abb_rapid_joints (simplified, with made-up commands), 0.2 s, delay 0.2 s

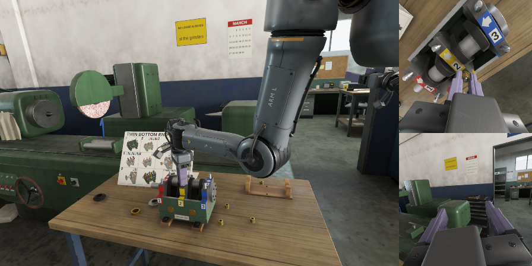R joints 20 54 -64 125 55 -19 23, 535 -207 1333, 97 16 19, 14 -98 10, 80. L joints 6 4 46 87 -25 -95 -87, 370 521 974, 0 0 -100, -92 -40 0, 16. Torso joints 677. Base. Camera -355 419 1370, 96 3 -28, 2 -100 -5
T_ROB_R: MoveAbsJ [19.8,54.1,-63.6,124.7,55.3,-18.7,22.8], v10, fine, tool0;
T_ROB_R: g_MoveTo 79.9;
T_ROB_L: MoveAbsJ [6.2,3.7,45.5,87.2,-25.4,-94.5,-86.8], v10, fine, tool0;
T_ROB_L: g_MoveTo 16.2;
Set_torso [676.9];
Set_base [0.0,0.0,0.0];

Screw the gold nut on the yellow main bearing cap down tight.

T_ROB_L: MoveAbsJ [8.8,5.5,50.2,83.4,-51.1,-94.5,-119.6], v100, fine, tool0;
T_ROB_L: g_MoveTo 0.2;
